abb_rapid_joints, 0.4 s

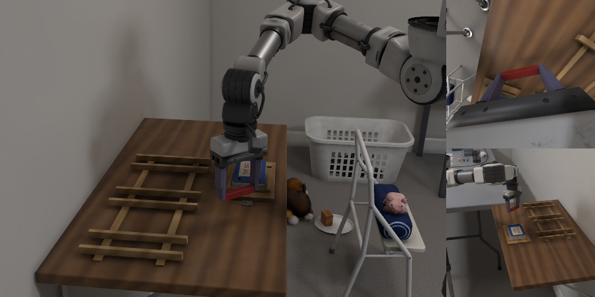R joints 28 104 -100 126 -84 74 -54, 568 214 75, 0 0 -100, 51 86 0, 71. Torso joints 594. Base. Camera 134 1143 604, 41 -82 -39, -89 -46 1
MoveAbsJ [28.1,103.9,-99.9,125.8,-84.3,73.9,-53.9], vmax, fine, tool0;
g_MoveTo 71.5;
Set_torso [593.6];
Set_base [0.0,0.0,0.0];

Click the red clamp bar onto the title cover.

MoveAbsJ [39.5,104.9,-98.8,128.5,-83.3,73.8,-44.2], vmax, fine, tool0;
g_MoveTo 56.3;
Set_base [0.1,0.0,0.0];
